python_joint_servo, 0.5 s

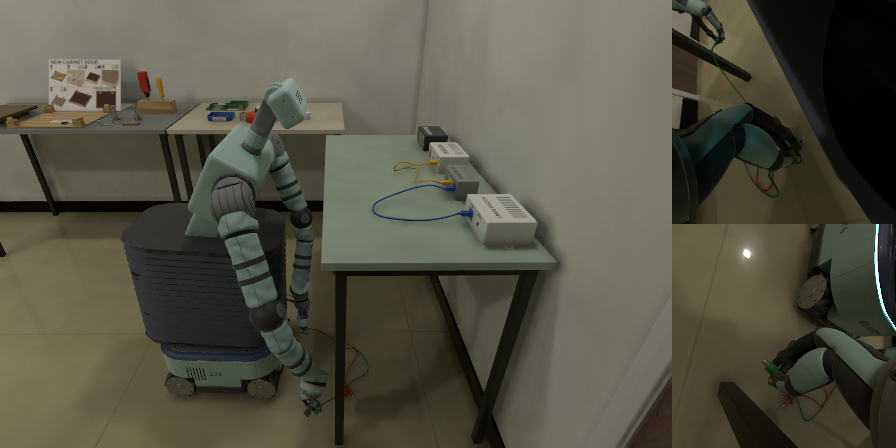R joints 43 39 -69 39 121 -38 -161, 387 -339 172, 44 -2 -90, -72 58 -37, 8, tips 13 29 104, 20 49 106, 6 49 105. L joints 60 4 -130 39 162 19 -99, 303 43 145, 1 27 -96, -27 93 26, 7, tips 13 -27 105, 20 -47 105, 5 -46 105. Torso joints 18. Base. Camera 469 -1140 1343, -2 87 -50, 100 3 0
right.servo_j([0.755, 0.675, -1.196, 0.686, 2.117, -0.656, -2.809])
right.gripper.move(0.008)
right.move_thumb(0.013, 0.029, 0.104)
right.move_index(0.020, 0.049, 0.106)
right.move_middle(0.006, 0.049, 0.105)
left.servo_j([1.039, 0.066, -2.274, 0.687, 2.829, 0.337, -1.720])
left.gripper.move(0.007)
left.move_thumb(0.013, -0.027, 0.105)
left.move_index(0.020, -0.047, 0.105)
left.move_middle(0.005, -0.046, 0.105)
torso.move(0.018)
base.move(0.000, 0.000, 0.000)

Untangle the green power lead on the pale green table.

right.servo_j([0.753, 0.671, -1.206, 0.697, 2.109, -0.644, -2.774])
right.gripper.move(0.000)
right.move_thumb(0.014, 0.040, 0.100)
right.move_index(0.019, 0.044, 0.104)
right.move_middle(0.005, 0.043, 0.103)
left.servo_j([1.092, 0.131, -2.270, 0.817, 2.788, 0.387, -1.727])
left.gripper.move(0.000)
left.move_thumb(0.013, -0.040, 0.101)
left.move_index(0.019, -0.041, 0.103)
left.move_middle(0.004, -0.039, 0.101)
